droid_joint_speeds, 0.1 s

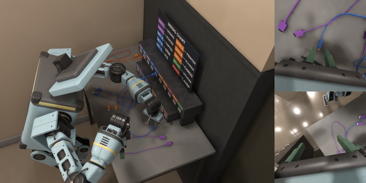R joints 136 72 -85 126 111 -105 59, 361 -323 241, 0 1 -100, 2 100 1, 110. L joints 111 -11 -93 50 81 -89 107, 573 -74 62, 10 10 -99, -71 70 0, 29. Torso joints 429. Base. Camera 347 -1015 1388, 9 67 -74, 99 -12 1

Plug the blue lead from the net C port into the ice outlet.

[0.00, 0.00, 0.00, 0.00, 0.00, 0.00, 0.00, 0.00, -0.08, -0.05, -0.03, -0.12, -0.05, 0.07, -0.06, 0.74, 0.000, 0.000, 0.000, 0.00]
